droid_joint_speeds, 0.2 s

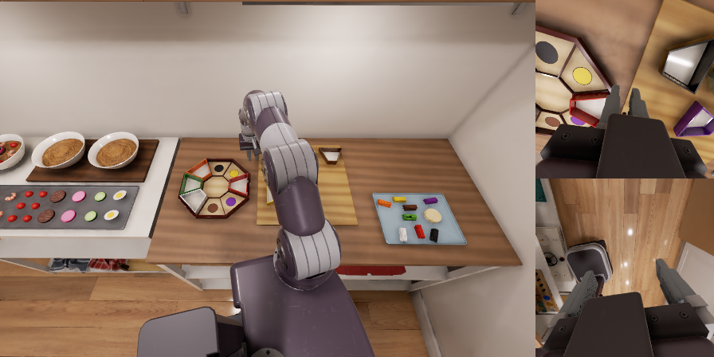R joints 39 27 11 98 0 44 -39, 380 -444 253, 0 0 -100, 0 -100 0, 94. L joints 94 55 22 61 0 42 -11, 21 688 93, 0 0 -100, 99 -11 0, 18. Torso joints 761. Base. Head 78 56. Camera -45 71 844, 12 55 -83, 98 -21 0

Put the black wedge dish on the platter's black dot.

[0.00, 0.00, 0.00, 0.00, 0.00, 0.00, 0.00, 0.00, -0.35, 0.52, -0.34, -0.58, 0.00, 0.40, 0.52, 0.81, 0.000, 0.000, 0.000, 0.00, 0.00, 0.00]
